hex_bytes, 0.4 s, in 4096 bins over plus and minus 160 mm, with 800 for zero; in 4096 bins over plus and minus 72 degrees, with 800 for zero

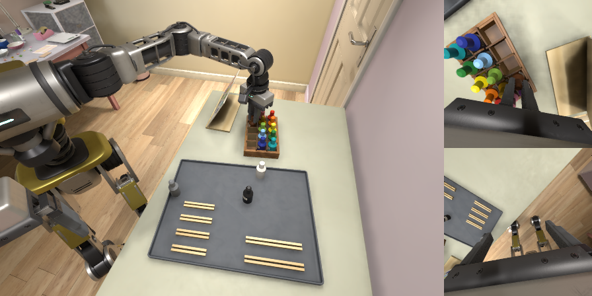R -268 293 69, 0 100 0, -79 0 -62, 110. L 96 491 571, -1 100 1, -65 -2 76, 15. Base. Camera 560, -3 75 66, 100 4 0

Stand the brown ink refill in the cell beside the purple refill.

8008008008008008000007FE7FF809800800800C47800800800
